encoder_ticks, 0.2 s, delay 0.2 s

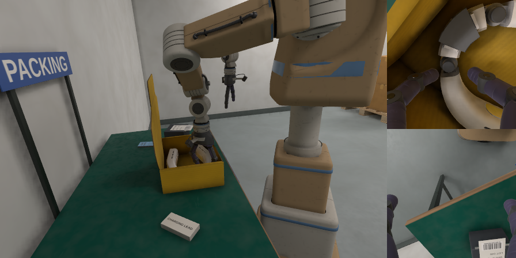R joints 88 45 -95 114 -84 -5 69, 347 -291 189, 1 0 -100, 1 100 0, 126, tips 0 -74 146, 0 74 147. L joints 82 10 -124 91 -55 -8 -22, 340 145 51, 0 0 -100, 98 -22 0, 35, tips 0 28 146, 0 -23 147. Torso joints 617. Base. Camera 61 812 475, 39 -85 -35, -92 -39 -8
3045,2558,968,3340,1090,1987,2833,126,0,-74,146,0,74,147,2986,2156,637,3079,1426,1952,1802,35,0,28,146,0,-23,147,617,0,0,2048

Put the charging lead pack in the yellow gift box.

3045,2558,968,3339,1090,1988,2833,126,0,-74,146,0,74,147,2982,2157,635,3076,1429,1950,1800,40,0,29,146,0,-28,147,617,0,0,2048
